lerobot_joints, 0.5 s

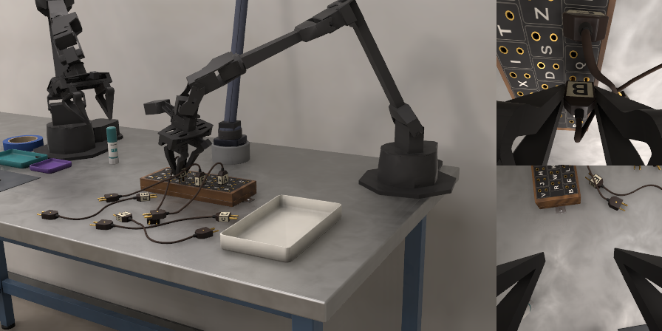R joints 43 -23 131 19 48 136, 254 -225 1003, 14 46 -88, 97 -23 4, 66. L joints 59 27 86 13 55 -45, 294 13 905, -4 -28 -96, 99 -13 0, 24. Camera 1494 711 1316, -88 -39 -28, -40 92 -3
{"right_j1.pos": 42.6, "right_j2.pos": -22.6, "right_j3.pos": 131.2, "right_j4.pos": 18.9, "right_j5.pos": 47.6, "right_j6.pos": 135.5, "right_grip.pos": 100, "left_j1.pos": 58.9, "left_j2.pos": 27.4, "left_j3.pos": 85.6, "left_j4.pos": 12.5, "left_j5.pos": 54.8, "left_j6.pos": -45.0, "left_grip.pos": 36}

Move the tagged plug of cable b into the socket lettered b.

{"right_j1.pos": 42.6, "right_j2.pos": -22.6, "right_j3.pos": 131.2, "right_j4.pos": 18.9, "right_j5.pos": 47.6, "right_j6.pos": 135.5, "right_grip.pos": 100, "left_j1.pos": 62.5, "left_j2.pos": 32.5, "left_j3.pos": 71.6, "left_j4.pos": 10.3, "left_j5.pos": 61.9, "left_j6.pos": -38.5, "left_grip.pos": 29}
